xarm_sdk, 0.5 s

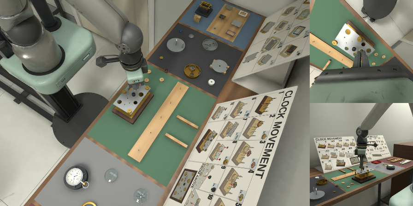R 430 71 948, 1 0 -100, -72 70 -1, 3. Base. Camera 693 -234 1586, -23 39 -89, 85 53 1
arm.set_servo_cartesian([430.3, 71.0, 947.8, -179.6, 0.5, -134.3])
arm.set_gripper_position(24)
base.move(0.0, 0.0, 0.0)

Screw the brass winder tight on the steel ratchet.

arm.set_servo_cartesian([430.3, 71.0, 947.8, -180.0, 0.5, -201.8])
arm.set_gripper_position(50)
base.move(0.1, 0.0, 0.0)
